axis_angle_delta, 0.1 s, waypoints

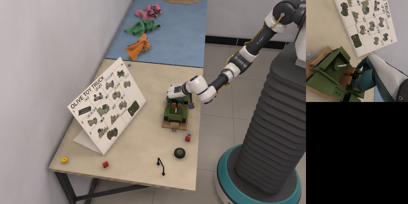R 364 -498 871, -34 -21 -92, 51 -86 1, 19, tips 15 24 125, 15 70 126, 7 44 74, -10 41 67, -22 39 59. Base. Camera 1227 88 1877, -54 -46 -70, -64 77 -1

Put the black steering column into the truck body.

position: -0.1 0.1 1.9; rotation: 0.50 -0.86 -0.01 2.3; gripper: 1.8; thumb: 0.0 0.0 0.0; index: 0.0 0.1 0.0; middle: 0.0 0.0 0.0; ring: 0.0 0.0 -0.1; little: 0.0 0.0 0.0
base: 0.0 0.0 0.0
